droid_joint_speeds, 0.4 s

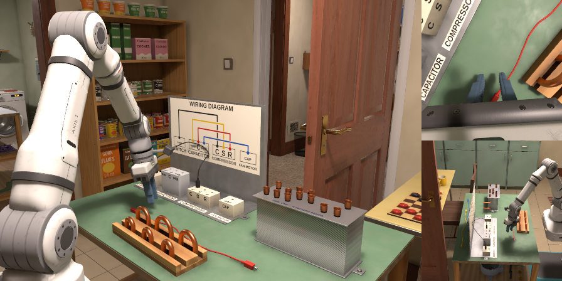R joints -36 25 113 -15 42 98, 475 251 873, 11 -13 -99, -78 -63 -1, 26. Torso joints 423. Base. Camera -118 -631 1296, 67 70 -23, 72 -69 -1

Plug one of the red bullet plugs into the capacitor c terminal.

[0.13, -0.06, 0.06, 0.76, -0.04, -0.20, 0.76, 0.000, 0.000, 0.000, 0.000]
